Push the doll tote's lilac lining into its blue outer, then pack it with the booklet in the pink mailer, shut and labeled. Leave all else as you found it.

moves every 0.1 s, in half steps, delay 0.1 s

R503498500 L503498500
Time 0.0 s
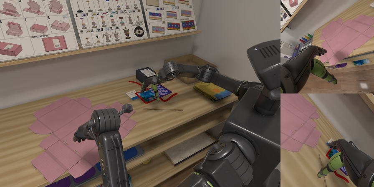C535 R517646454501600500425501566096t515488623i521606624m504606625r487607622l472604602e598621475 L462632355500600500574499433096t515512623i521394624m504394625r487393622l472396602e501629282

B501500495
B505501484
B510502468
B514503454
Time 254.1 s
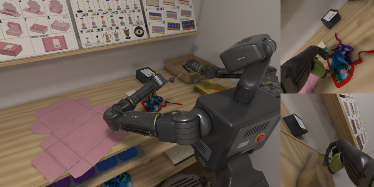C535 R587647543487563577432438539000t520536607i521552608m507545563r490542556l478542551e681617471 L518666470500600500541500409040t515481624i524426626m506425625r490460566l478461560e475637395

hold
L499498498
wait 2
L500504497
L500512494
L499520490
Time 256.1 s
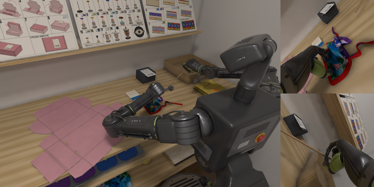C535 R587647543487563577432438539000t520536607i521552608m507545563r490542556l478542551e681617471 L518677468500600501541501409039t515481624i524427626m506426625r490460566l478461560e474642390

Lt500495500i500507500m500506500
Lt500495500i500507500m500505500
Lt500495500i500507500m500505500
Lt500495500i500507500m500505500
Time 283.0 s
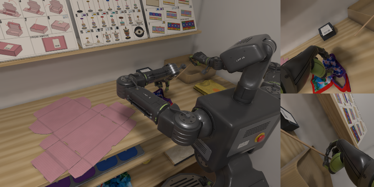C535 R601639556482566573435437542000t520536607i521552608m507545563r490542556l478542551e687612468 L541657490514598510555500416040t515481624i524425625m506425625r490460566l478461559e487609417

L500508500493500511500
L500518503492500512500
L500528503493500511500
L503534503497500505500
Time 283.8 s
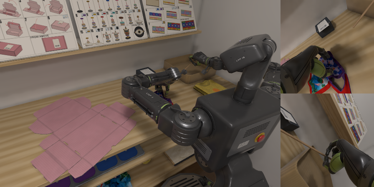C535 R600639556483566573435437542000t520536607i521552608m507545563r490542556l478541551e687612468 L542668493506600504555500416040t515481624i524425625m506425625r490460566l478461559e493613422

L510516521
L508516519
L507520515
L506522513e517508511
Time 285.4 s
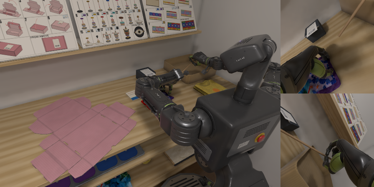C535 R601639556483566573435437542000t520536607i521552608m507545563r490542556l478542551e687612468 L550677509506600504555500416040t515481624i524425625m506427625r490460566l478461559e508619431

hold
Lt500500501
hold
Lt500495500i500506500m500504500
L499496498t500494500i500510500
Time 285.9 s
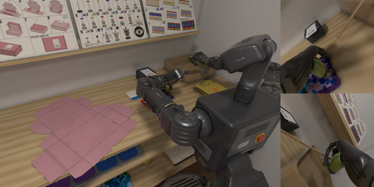C535 R600639556483566573435437542000t520536607i521552608m507545563r490542556l478542551e687612468 L551677510506600504555500416038t515480625i524427625m507427625r490460566l478461559e509619431

L499488498t500493499i500505500m499505500
L497476497t500494500i500505500m499505500
L495466497t500495500m500505500
L483464496t501493498i500504499m500503499e489476496
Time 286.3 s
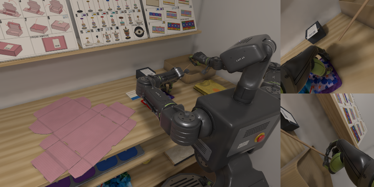C535 R600640556483566573435437542000t520536607i521552608m507545563r490542556l478542551e687612468 L551674510506600504555500416024t515473625i524434625m506433625r490460566l478461559e508618431

L469466497t502477492i498512496m500511496r500500497l501499498
L451472497t501494498i500503499m500503499r500500499l501500500
L439478496t501490497i499505499m500505498r500500498l500500498
L432478497t499513504i501493502m500495502r500500502l500500501
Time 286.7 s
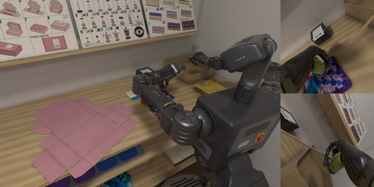C535 R601639556482566573435437542000t520536607i521552608m507545563r490542556l478542551e687611468 L543668510506600504555500416003t516459621i523442623m506440623r490460565l479461559e504613429

L432478497i501494502m500496502
L435480497
R500498497 L441482498e472486479
L455486499
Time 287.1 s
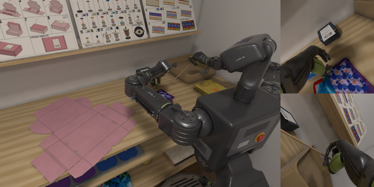C535 R600639556483566573435437542000t520536607i521552608m507545563r490542556l478542551e687611468 L528664510506600504555500416018t515470624i524436625m506436625r490460566l479461559e495612424

L469488497
L485492497
L495498497
hold
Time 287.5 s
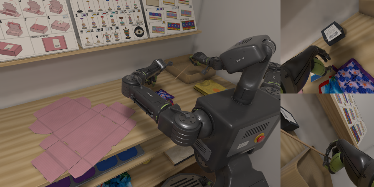C535 R601640556483566573435437542000t520536607i521552608m507545563r490542556l478542551e687612467 L523662510506600504555500416019t515470624i524436625m506436625r490460566l479461559e492610421

hold
L499506498498496501500t500496500i500505500m500504500
L497514497497490503500
L497522497498484504500t500496500i500505500m500504500
L497526497498480504500t500497500i500506500m500504500
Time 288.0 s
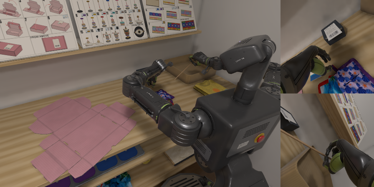C535 R601640556483566573435437542000t520536607i521552608m507545563r490542556l478542551e687612468 L522665510504600503559500419012t515467624i524440625m506439625r490460566l479461559e494611423

L497530497497478505500t500497500i500505500m500504500
L496530495497480505500t500497500i500506499m500505500
L499528496497486503500t500497500i500506499m500505500
L497526497498492501500t500497500i500504500m500505500
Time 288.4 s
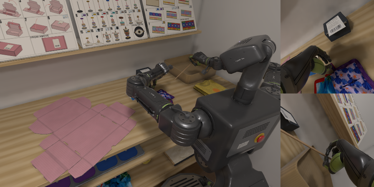C535 R601640556483566573435437542000t520536607i521552608m507545563r490542556l478541551e687612467 L522672509501600501570500429003t515463624i524447625m506445625r490460566l479461559e498615426

L497524497t500496500m500504500
L499520498t500497499i499501499m500502499
L497512500500500500500t501483494i497509497m499508496r500500498l500500499
L493504504t504470485i495516493m498514492r500500497l500500497
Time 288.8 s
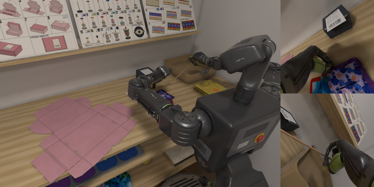C535 R600640556483566573435437542000t520536607i521552608m507545563r490542556l478542551e687612468 L522677509500600500572500431000t515460624i524450625m506449625r490460566l479461559e499617426

L483500511t506462476i494521489m498518488r500500497l501500497
L474498519m498517489r500500497
L470498523t505465478r500500497l501499498
L468498524r500500497l500500498e514496507
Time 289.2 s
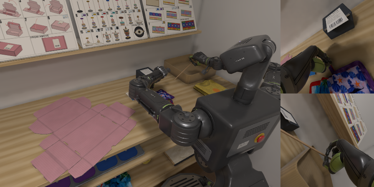C535 R601640556483566573435437542000t520536607i521552608m507545563r490542556l478542551e687612468 L517677513500600500572500431000t515453621i524452625m506453623r490460562l479460556e500618427

L468498524t506467479r500500497l500500498
L468496524r500500497l500500498
L467500523l500499498
L465496524r500499498l500499498
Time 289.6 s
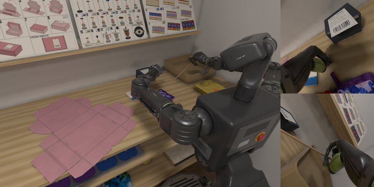C535 R601640556483566573435437542000t520536607i521552608m507545563r490542556l478542551e687611468 L510678519500600500572499431000t515453621i524452625m506453623r490460559l479460553e504618429

L468496524
L468498524r499499499l500499499
L474498519t504474484i496515493m498512493r499499497l500499498
L482498513t502481489i497510495m499509495
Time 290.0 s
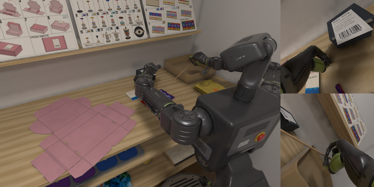C535 R601640556483566573435437542000t520536607i521552608m507545563r490542556l478541551e687611468 L503678524500600500572499431000t515453621i523452625m506453623r490459557l478459551e510619431

Lt501489494i499507497m498505498l500499498
Lt499496497i501504499m497501500r500499498l500499498
L497496497t498504500i500499501m497497502
Lr500498501l500501501
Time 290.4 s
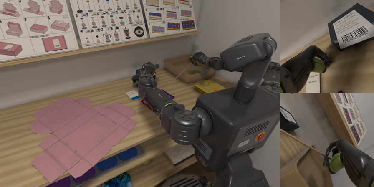C535 R601640556483566573435437542000t520536607i521552608m507545563r490542556l478542551e687611468 L502678526500600500572500430000t515454621i525450625m505452624r490458554l478457549e511619432

Lt499503500r500500504l501502504
L502490496r500501505l501502504
L505480493498500501500r500501504l501501504
L514476483497500503500t502485494i499506497m500507496r500501503
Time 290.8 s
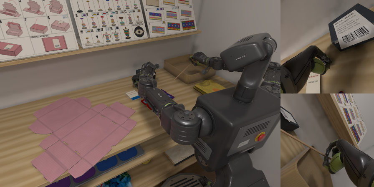C535 R601640556483566573435437542000t520536607i521552608m507545563r490542556l478542551e687611468 L502676526500600500572500431000t514459621i524451625m504450626r490458558l478459552e511618432

L527480470495500504500t505471485i496514493m499515491r500500501
L536484459495500507500t506468481i495515492m500516489r500499498l500499498
L542488454492500509500t505477488i499510495m498511493r500499497e481482490
L547492450491500508500t504484492i504507497m496508495e489482496
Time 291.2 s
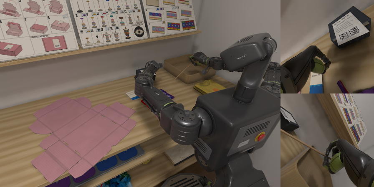C535 R600640556482566573435437542000t520536607i521552608m507545563r490542556l478541551e687611468 L507673520497600497572501431000t512456621i518452625m508451625r490458559l478459554e506616430

L545492451490500506500t501494496i502502499m495504497r500499498l500499498
L539494457491498505500t500503500i501496502m497500500r500499498
L533500465492498506500t500508502i501495502m502497502r500499498
L520512478495500504500r500500501l501501501
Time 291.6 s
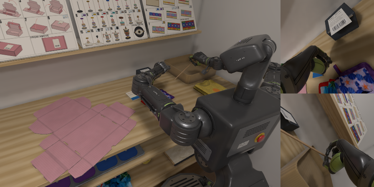C535 R601639556483566573435437542000t520536607i521552608m507545563r490542556l478542551e687612467 L517672510491599491572500431000t514454619i525451625m503451624r490457556l478458551e503613429

L508518491r500501503l501501502
L500522494t502487495i497508497m500508496r500502504l501501503
L499518498t504471485i494516492m499516490r500501502
L496512501t505466479i494518490m499518487r499500499l501500500
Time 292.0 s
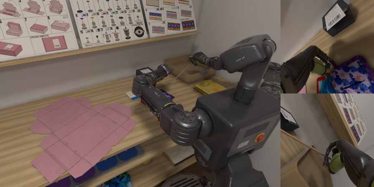C535 R600640556483566573435437542000t520536607i521552608m507545563r490542556l478542551e687612468 L519676507489599489572500431000t515455619i525451625m504452625r490458559l479459553e504616429

L491504505t503476486i495511494m498513491r500499497l500499498
L483500511t504471481i494515492m496516489
L477500516t505470481i497521490r500499498l500499498
L479500515t505468481i499523489m497515490l500500499
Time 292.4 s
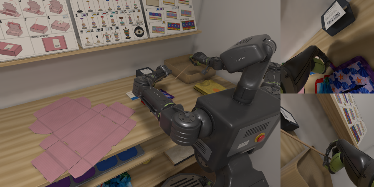C535 R601639556483566573435437542000t520536607i521552608m507545563r490542556l478542551e687612468 L517677509489599489572500431000t515453620i518448625m507453623r490458557l478458552e505616429

L483500511
L491500505500500500500m497516490
Lm498516489
hold
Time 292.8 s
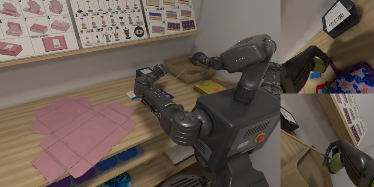C535 R601640556483566573435437542000t520536607i521552608m507545563r490542556l478541551e687612468 L514677512489599489572500431000t516450620i524451625m506453623r490457556l478458551e506617430

Lt505470481i493521489m498517489
L499500498
L494500502501502502500
L489500509503502503500
L482500515504502505500
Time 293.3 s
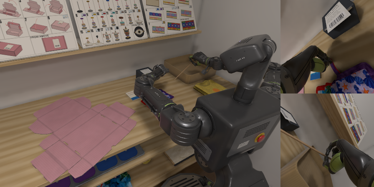C535 R601640556483566573435437542000t520536607i521552608m507545563r490542556l478542551e687612468 L513677513488599489572501430000t516450620i524452625m506452624r490457556l478458551e506617430

L478500521507504505500
L477500522508504506500
L475500523508504506500e514498507
L477500522506504508500e516500507
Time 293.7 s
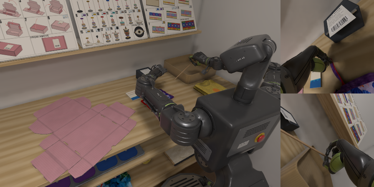C535 R601639556483566573435437542000t520536607i521552608m507545563r490542556l478542551e687612468 L508677519483598495569508428000t516450620i524452625m506452624r490457556l478458551e509617431

L478500524506504508500
L477500525508504506500
L477500522507504505500
L482500515504504505500
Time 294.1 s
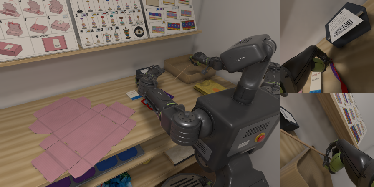C535 R601640556483566573435437542000t520536607i521552608m507545563r490542556l478542551e687612468 L503677524479598499567514427000t516450620i524452625m506452624r490457556l478458551e511618432

L486500512504502505500
L492500506
hold
hold
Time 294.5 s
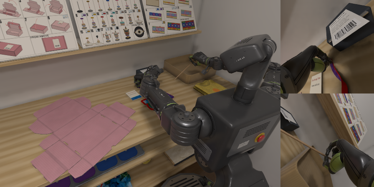C535 R601640556483566573435437542000t520536607i521552608m507545563r490542556l478541551e687612468 L501677527477597501566517426000t516450620i524452625m506452624r490457556l478458551e514620433

hold
L499494496t504475485i494516492m499513491l500500501
L500486494t501496497i498502498m500498498r500502503l500500503
L507472489502502496500t500521504i500482501m501484501r500501505l501502506
L516462481502502493500t499531505i501476501m501480502r500502506l501502507
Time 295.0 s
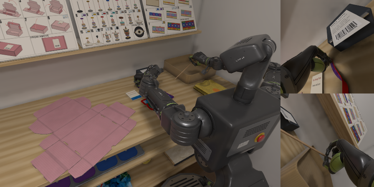C535 R600640556483566573435437542000t520536607i521552608m507545563r490542556l478542551e687612468 L502675526478597502565516426000t516450619i524446626m506448623r490459559l478459554e511618432

L530460464501504489500t499530505i500481500m501482502
L544460450500504484500i499489499m500487501r500500502l500501503e444466474
L549460440500506482500r500500502e443466467
L551462436499506480500t500502500r500500502
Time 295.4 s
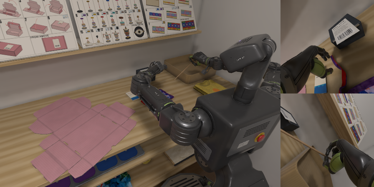C535 R601639556482566573435437542000t520536607i521552608m507545563r490542556l478542551e687611467 L511666517488599504564511424038t515480624i524426625m506427626r490459563l478461559e499611426

L548472436499506483500r500500502
L541482440497506487500r500500502
L533490443496504493500
L530496446496504495500e481490484
